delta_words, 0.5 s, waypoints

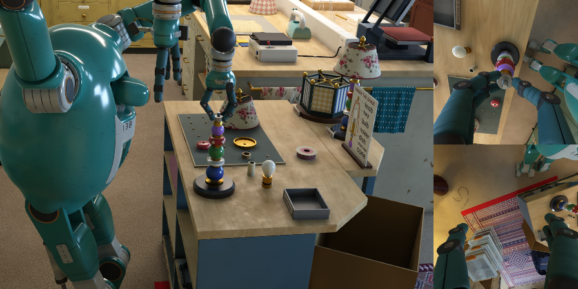R -89 403 1167, 0 100 0, 12 0 99, 126, tips 0 -75 146, 12 74 147, -12 74 147. L 41 636 1577, -1 100 0, -95 -1 -30, 16, tips 0 18 145, 12 -16 146, -12 -16 145. Base. Camera 1651, 2 42 91, 100 -6 0

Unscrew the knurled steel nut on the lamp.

R right 0 tipaway 0 L right 2 up 1 near 1 ccw 67 close 14t500485494i500510496m500508498 B500500500
